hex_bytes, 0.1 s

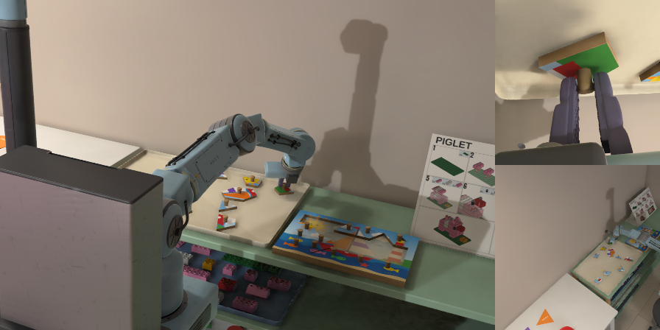R 176 829 1819, -7 87 50, -99 -1 -12, 13. Base. Camera 859, 3 39 92, 100 -7 0

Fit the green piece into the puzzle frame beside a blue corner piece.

7E08007BD800800800DD8800800800
